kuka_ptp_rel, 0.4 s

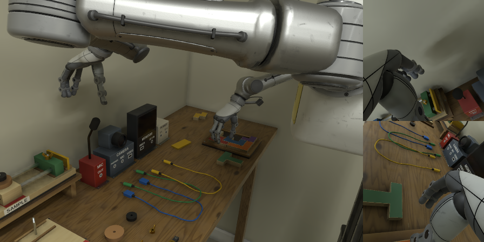R joints -10 74 -25 123 74 -38 -27, 390 -393 71, -4 0 -100, 58 82 -2, 57, tips 13 14 134, 25 87 136, 7 87 135, -11 43 71. L joints 87 49 -89 113 51 -71 93, 679 80 330, 0 0 -100, -100 0 0, 104, tips 9 10 133, 25 -112 135, 6 -113 135, -11 -113 131. Torso joints 931. Base. Camera 107 721 621, 36 -84 -40, -91 -42 6

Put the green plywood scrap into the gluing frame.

R: PTP_REL {A1 -9.45, A2 -22.84, A3 6.42, A4 7.57, A5 -41.01, A6 -15.39, A7 35.90}
R: GRIP(56.0)
L: PTP_REL {A1 -0.05, A2 0.00, A3 -0.02, A4 -0.14, A5 0.01, A6 0.12, A7 -0.09}
